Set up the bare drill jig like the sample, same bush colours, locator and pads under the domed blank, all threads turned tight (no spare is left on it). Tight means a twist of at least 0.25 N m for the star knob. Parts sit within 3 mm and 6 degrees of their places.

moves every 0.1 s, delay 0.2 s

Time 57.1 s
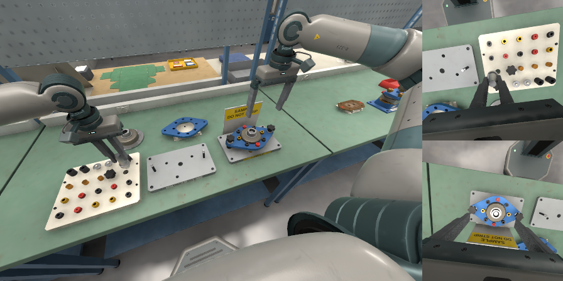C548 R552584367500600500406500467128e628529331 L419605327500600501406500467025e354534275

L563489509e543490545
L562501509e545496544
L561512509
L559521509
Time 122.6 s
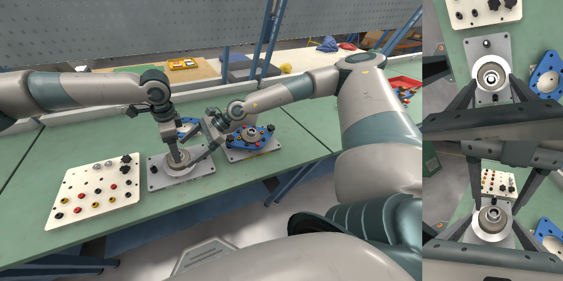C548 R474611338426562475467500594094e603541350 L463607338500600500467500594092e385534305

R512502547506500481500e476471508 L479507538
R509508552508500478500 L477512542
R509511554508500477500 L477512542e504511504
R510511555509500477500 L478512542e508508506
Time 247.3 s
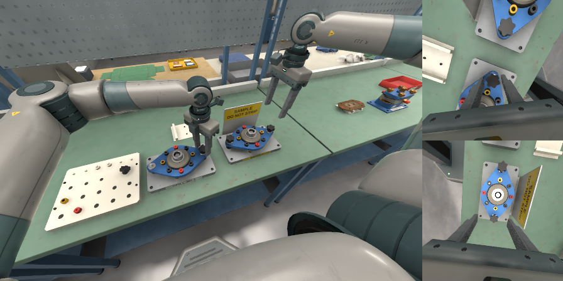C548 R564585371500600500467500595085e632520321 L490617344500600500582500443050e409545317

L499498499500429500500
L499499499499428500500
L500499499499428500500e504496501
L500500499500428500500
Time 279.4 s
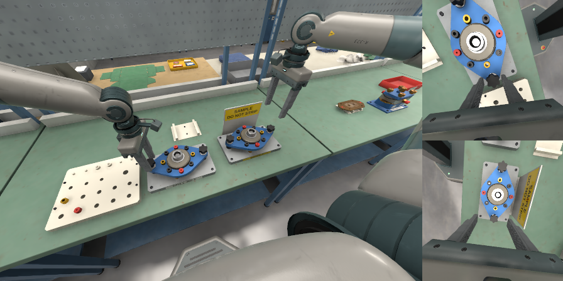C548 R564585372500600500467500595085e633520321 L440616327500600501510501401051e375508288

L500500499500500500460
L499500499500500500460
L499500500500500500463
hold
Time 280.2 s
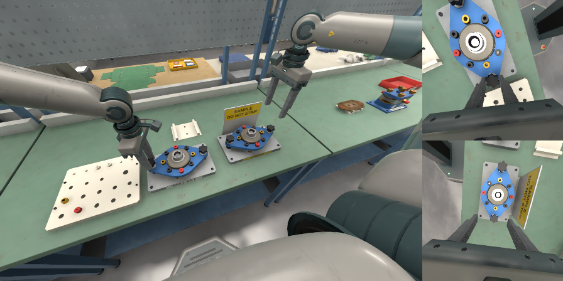C548 R564585372500600500467500595085e633520322 L439616327500600500498500400037e374509288

L499500499500572500500e494513501
L500500500500573500500
L500500500500573500500
L500500500500573500500e496512502
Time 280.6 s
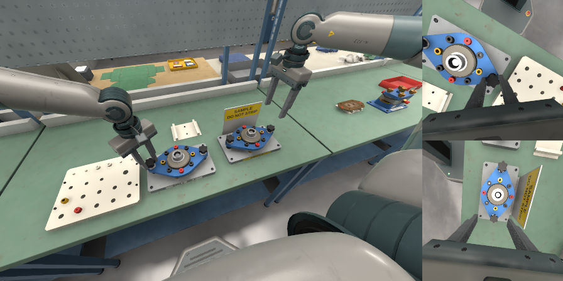C548 R564585372500600500467500595085e633520322 L439616326500600500427500431037e372513288

L499500500500573500500
L499500500500573501500
L499500500501572501500e496510501
L499500500501572500500
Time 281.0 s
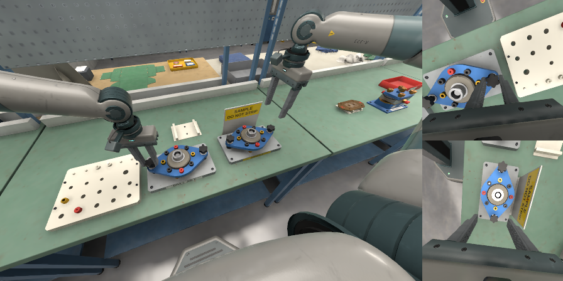C548 R564585372500600500467500595085e633520322 L440616327500600500400500497037e371516288

L499500500501572500500
L499500500501573500500e497510501
L499500500501573500500
L500500500501573500500
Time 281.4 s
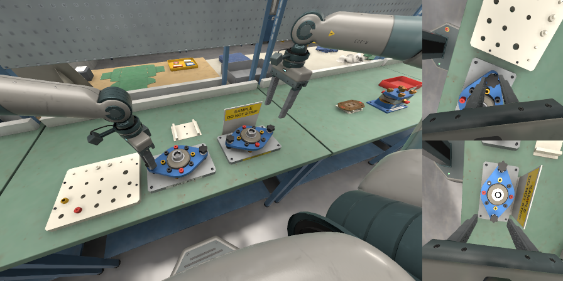C548 R564585372500600500467500595085e633520322 L439616326500600500438500579037e369520288

L500500500501572500500e497510501
L500500500501572500500
L500500500501572500500e498508501
L499500500501573500500
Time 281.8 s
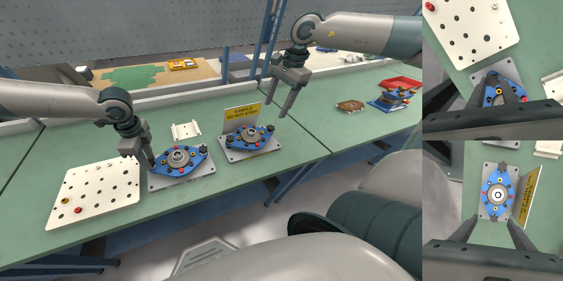C548 R564585372500600500467500595085e633520322 L440616326500600500517500599037e368523289

L499500500501573500500e497508500
L499500500501572500500
L499500500501572500500e498507500
L500500500501572500500
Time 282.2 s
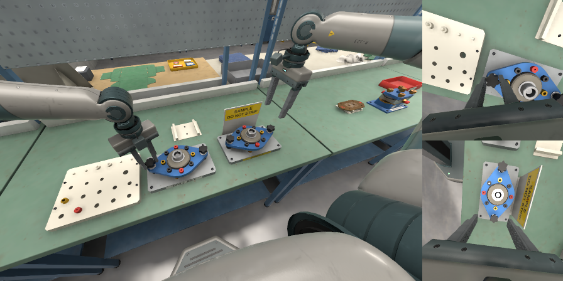C548 R564585372500600500467500595085e633520322 L439616326499600500584501554037e367526289

L500500500501566500500
L500500500500555500500e497506500
L500500500500539499500
L499500500500524499500
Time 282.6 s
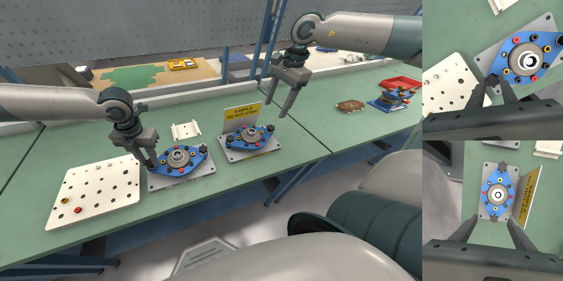C548 R564585372500600500467500595085e633520322 L440616327499600500599501487037e367527289

L499500499500512499514
hold
L500500499
hold
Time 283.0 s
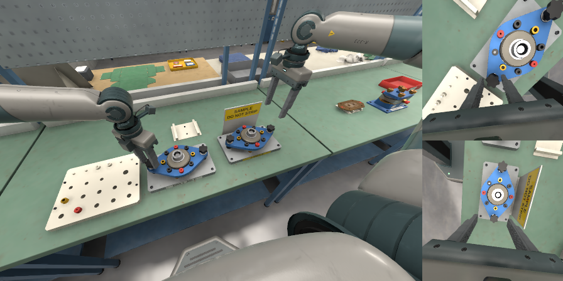C548 R564585372500600500467500595085e633520322 L439616327500600500591500459051e366529288

L500499498500488500500
L500499498500466500500e502496501
L499499499500445500500
L499499499500433500500
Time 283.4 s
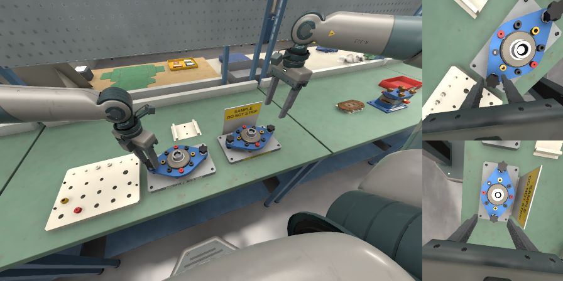C548 R564585372500600500467500595085e633520321 L440616326500600500596500471051e366528288

L499499499500429500500e503494501
L500499499500428500500
L500499499500428500500
L500499499500428500500e504492501
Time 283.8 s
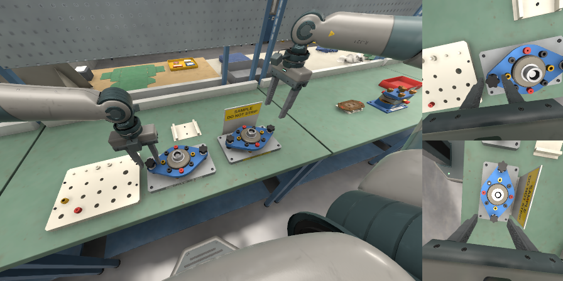C548 R564585372500600500467500595085e633520321 L440616327500600500588500548051e367526288

L499499499500428500500
L499499499500428500500
L499500498500428500500e504493501
L500499498500428500500
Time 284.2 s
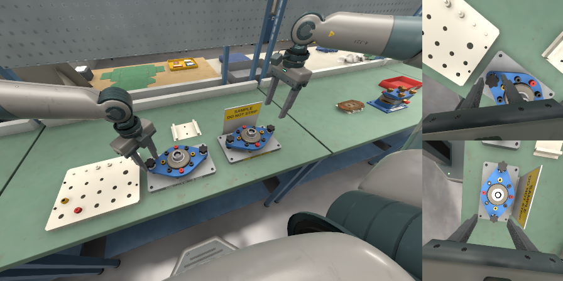C548 R564585372500600500467500595085e633520321 L439616327500600500534500594051e368524288

L500499498500428500500
L500499498500428500500e504492501
L499500499500428500500
L499499499500428500500e505490501
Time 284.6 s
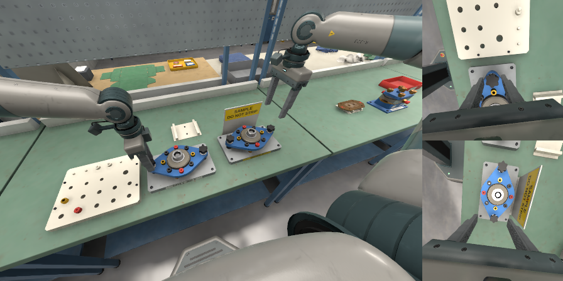C548 R564585372500600500467500595085e633520321 L440616326500600500444500583051e369521288

L499499499500428500500
L500499499500428500500e505490501
L500499499500428499500
L499499499500428499500e506489500
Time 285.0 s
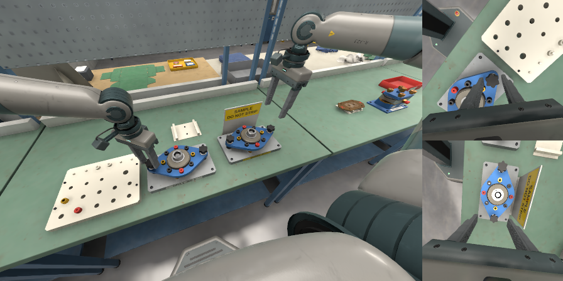C548 R564585372500600500467500595085e633520321 L439616327500600500403499525051e370518288

L499499499500428499500
L500499498500428500500
L500499499500428500500e507489501
L500500499500428500500
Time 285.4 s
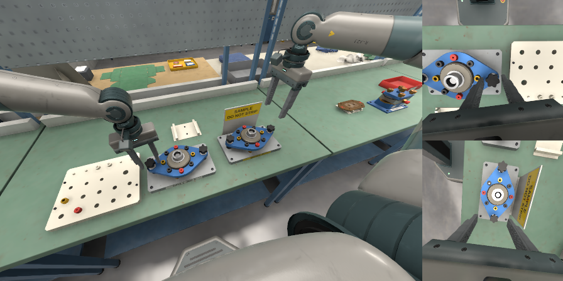C548 R564585372500600500467500595085e633520321 L439616327500600500422500437051e372514288

L499500499500434500500
L499499499500446500500
L499499498500461500500
L499499498501476500500
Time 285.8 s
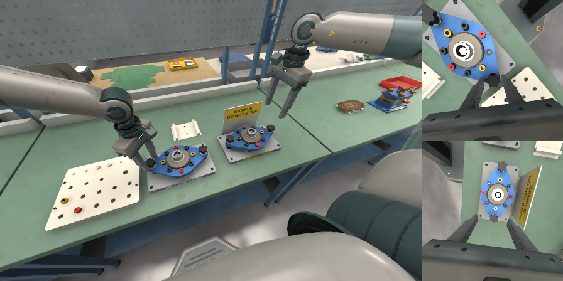C548 R564585372500600500467500595085e633520321 L439616327500600500488500401051e374510288

L500499499501488500500e503496501
L500499499
hold
hold
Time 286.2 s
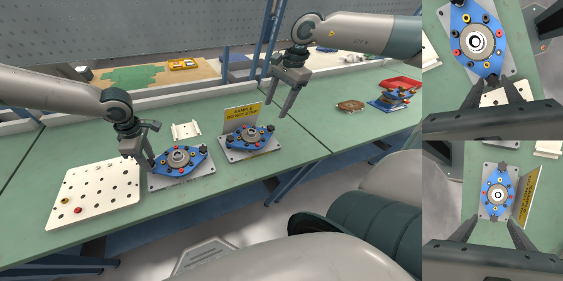C548 R564585372500600500467500595085e633520321 L440616327500600501510501400051e374509288

hold
L499499498500500500460
L499499498500500500460
L499499499500500500460
L499499500500500500490
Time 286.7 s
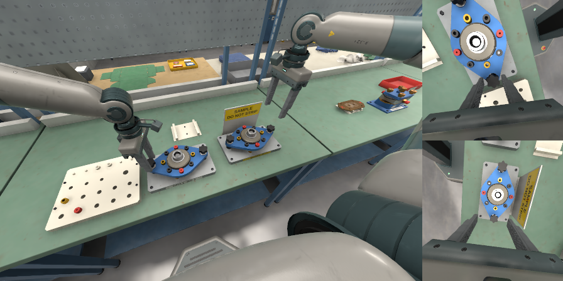C548 R564585372500600500467500595085e633520321 L440616327500600501510501400042e375509288

L499499500500503500490
L499499500500523500490
L499499500500545500500
L499499500500563500500e494513501
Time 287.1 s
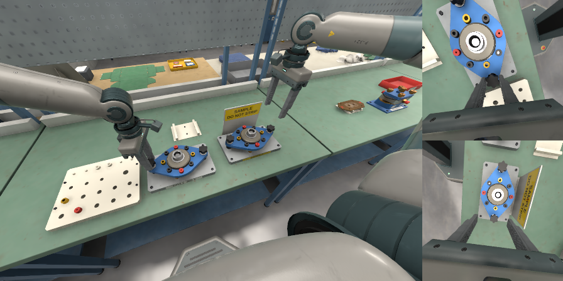C548 R564585372500600500467500595085e633520322 L439616327500600500508500400037e375509288

L499500500500570500500
L499500500500572500500e495512501
L499500500500573500500
L499500500500573500500
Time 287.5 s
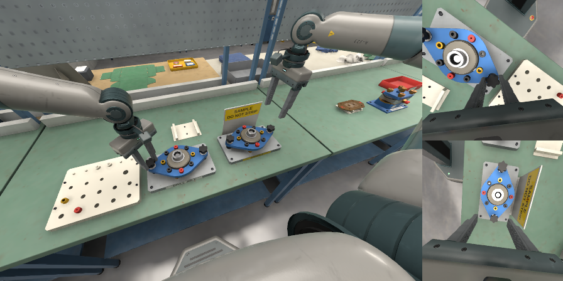C548 R564585372500600500467500595085e633520322 L440616326500600500443500418037e373512288

L499500500500573500500e495512501
L499500500501573500500
L499500500501573500500
L500500500501573500500e496511501
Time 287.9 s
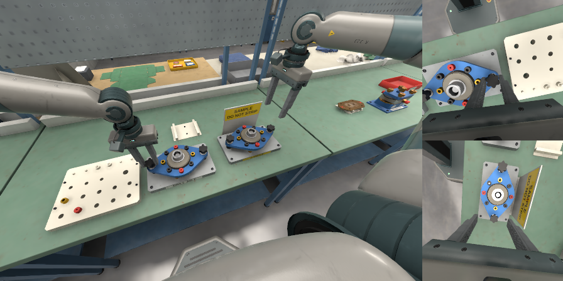C548 R564585372500600500467500595085e633520322 L439616326500600500401500486037e371516288

L500500500501573500500
L500500500501573500500
L500500500501573500500e497509501
L500500500501573500500
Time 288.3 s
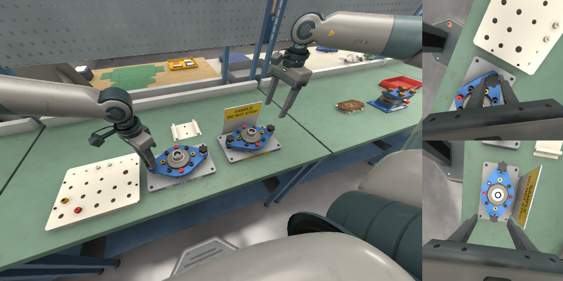C548 R564585372500600500467500595085e633520322 L440616326500600500423500564037e369519288

L500500500501573500500
L500500500501572500500e498508501
L500500500501572500500
L500500500501572500500
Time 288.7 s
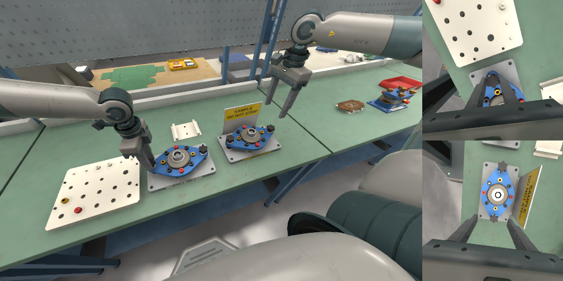C548 R564585372500600500467500595085e633520322 L440616326500600500507500600037e368523289

L500500500501573500500e496510500
L500500499501573500500
L500500499501573500500e498507500
L500500499500572500500
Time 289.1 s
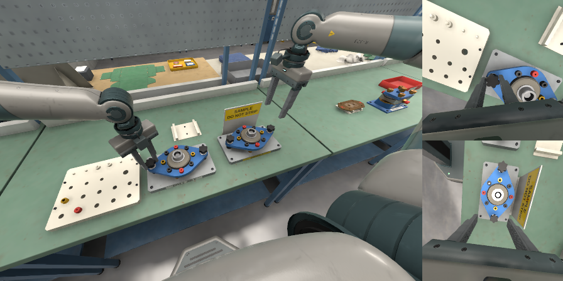C548 R564585372500600500467500595085e633520322 L440616326500600500578500562037e367526289

L500500499500570500500
L500500499500560500500e497507500
L499499499500547500500
L499499499500531500500
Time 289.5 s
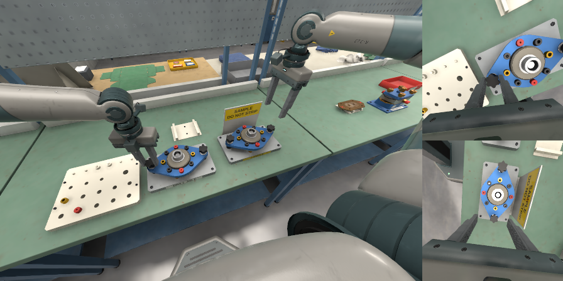C548 R564585372500600500467500595085e633520322 L440616326500600500599500487037e367528289

L499499499500518500513
hold
L500500499500503500500
hold
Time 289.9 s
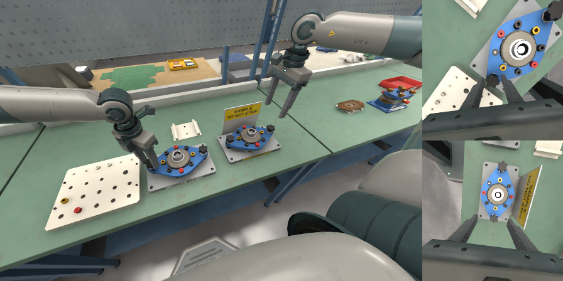C548 R564585372500600500467500595085e633520321 L439616327500600500592500460050e366529288

L500500499500497500500
L499499499500477500500
L499499499500454500500e501495500
L499499499500437500500
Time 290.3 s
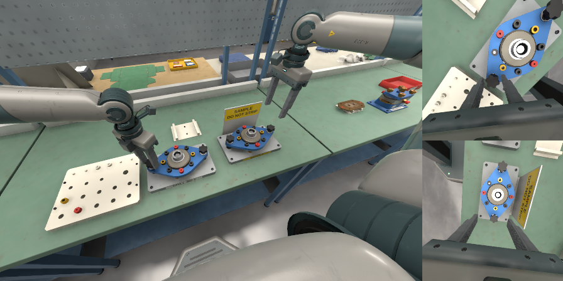C548 R564585372500600500467500595085e633520321 L440616327500600500592500461050e366529289

L500499499500430500500
L500499498500429500500e501494500
L499499498501428500500
L499499499501428500500e503491500
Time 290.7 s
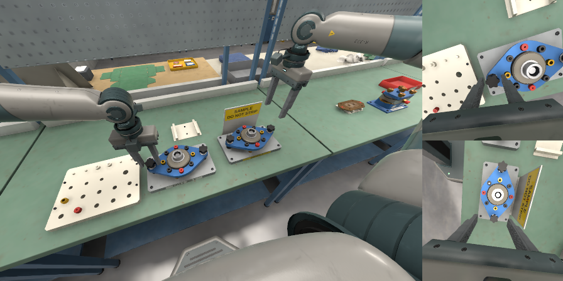C548 R564585372500600500467500595085e633520321 L440616327500600500596500528050e367527289

L500499499501428500500
L500499499500428499500e504492501
L500500498500428499500
L499499499500428499500
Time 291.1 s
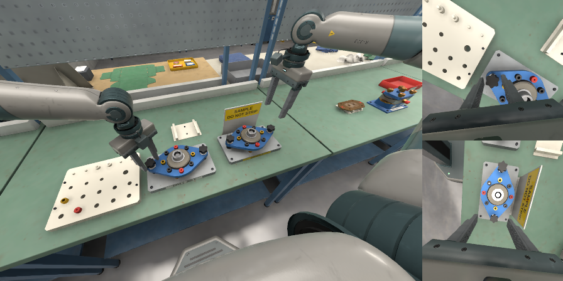C548 R564585372500600500467500595085e633520322 L440616327500600501544500590050e367524288

L499499499500428500500e504493501
L499499499500428500500
L500499498500428500500e505490501
L500499498500428499500
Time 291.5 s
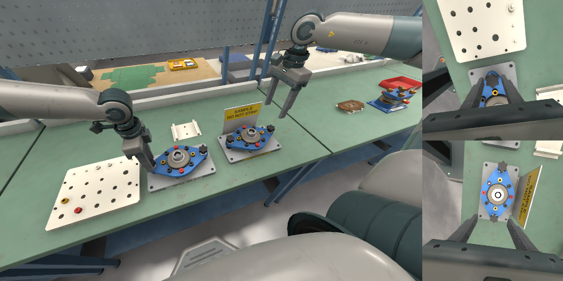C548 R564585372500600500467500595085e633520321 L439616327500600501453499588050e369521288

L500499499500428499500e505491501
L499500499500428499500
L499500499500428500500
L499499499500428500500e505491501
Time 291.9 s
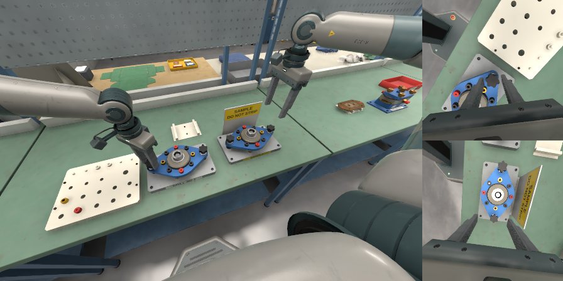C548 R564585372500600500467500595085e633520321 L440616327500600501406500535050e369519288

L499499499500428500500
L500499499500428499500e507488501
L500499498500428499500
L499499498500428499500
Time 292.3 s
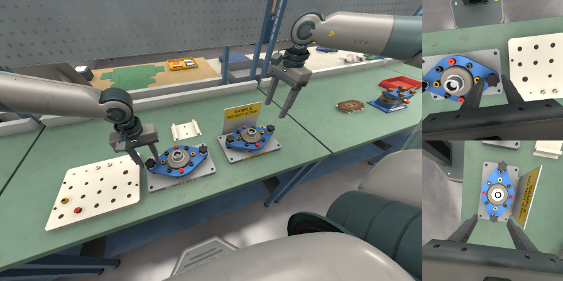C548 R564585372500600500467500595085e633520321 L439616327499600501411500454050e371516288

L499499499500430500500e506488500
L499500499500440500500
L500499499500453500500
L500499498500469500500
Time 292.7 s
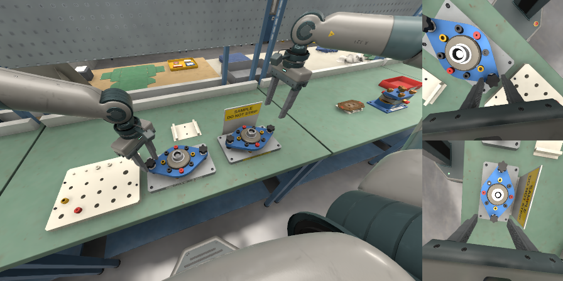C548 R564585372500600500467500595085e633520322 L439617327500600500473500404050e373512288

L500499498500482500500
hold
hold
hold
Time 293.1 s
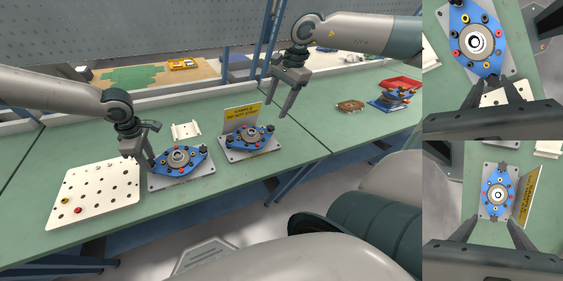C548 R564585372500600500467500595085e633520322 L440616326499600500510500400050e375510289

hold
L499499499501500499460
L499499499501500499460
L499499499500500500460
L499499500500500500500
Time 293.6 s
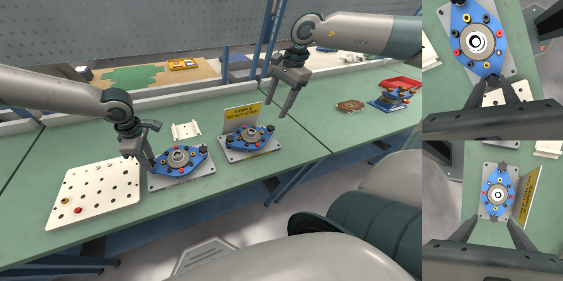C548 R564585372500600500467500595085e633520321 L440616326500600500510500400038e374510288

L499499500500509500500
L499499500500526500500
L499499500501542500500e497507501
L499499500501551500500
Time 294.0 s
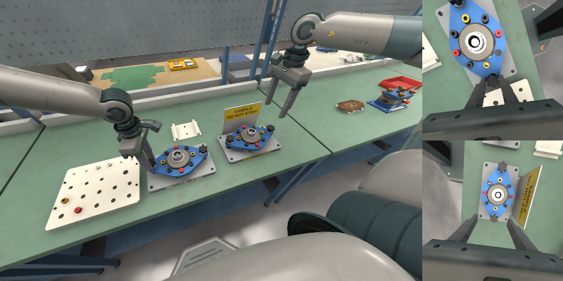C548 R564585372500600500467500595085e633520322 L439616326500600500501500400037e374510288

L499499500501554500500
L499499500501555500500
L499499500501555500500e497510501
L499499500501555500500
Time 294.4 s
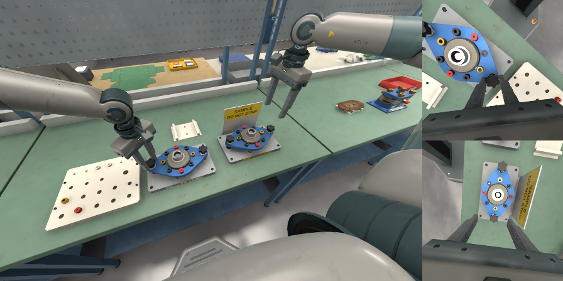C548 R564585372500600500467500595085e633520322 L439617326500600500451500413037e373513288

L499499500501551500500
L499499500501543500500
L499499500501536500500
L499499500501531500500e499504501
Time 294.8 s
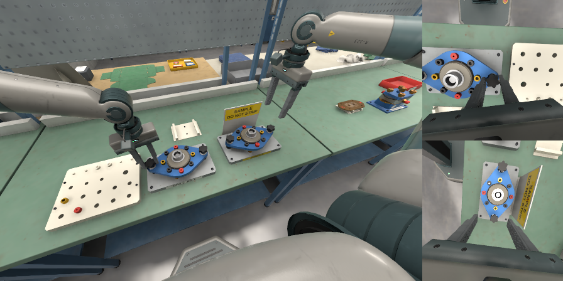C548 R564585372500600500467500595085e633520322 L439616326500600500410500456037e371515288

L499499500501530500500
L499499500501529500500
L499499500501529500500
L499499500500529500500
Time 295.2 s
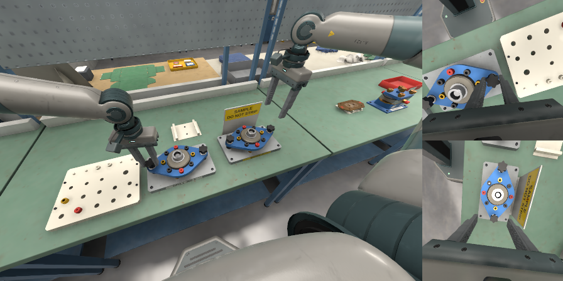C548 R564585372500600500467500595085e633520322 L439617326500600500400500495037e370518288

L499499500500529500500
L499499500501530500500e501503501
L499499500501530500500
L500499500501530500500
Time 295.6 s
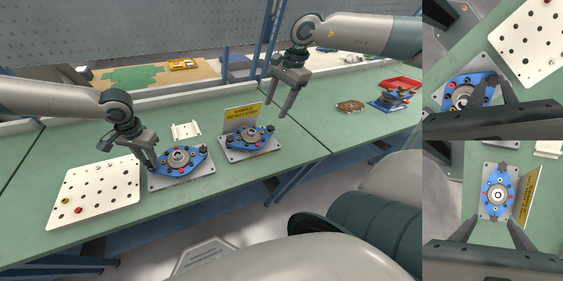C548 R564585372500600500467500595085e633520322 L439617326500600500403500524037e370519289

L500499500501529500500
L500499500501529500500
L500499500501529500500
L499499500501530500500
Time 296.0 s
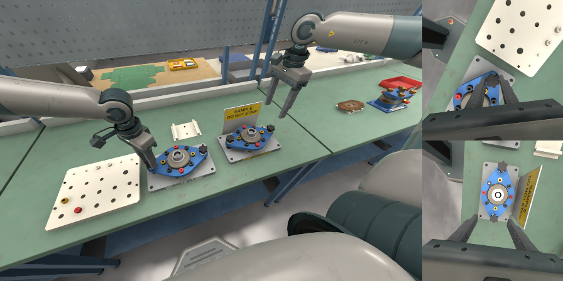C548 R564585372500600500467500595085e633520322 L440616326500600500416500554037e369519289

L499499500501530500500e499503500
L499499500501530500500
L500499500501526500500
L500499500500521500500
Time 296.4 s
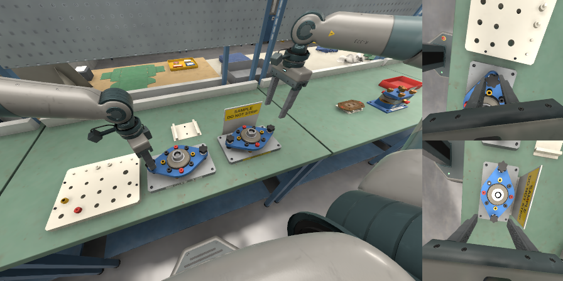C548 R564585372500600500467500595085e633520322 L439616326500600500438500579037e369521289

L500499500501515500500
L500499500500513500500
L500499500500511500500
L500499500501511500500
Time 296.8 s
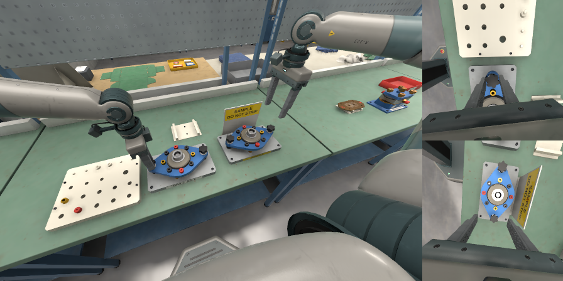C548 R564585372500600500467500595085e633520322 L440616326500600500458500591037e369522289

L500499500501511500500
L500499500500511500500
L500499500500511499500
L500499500500511499500
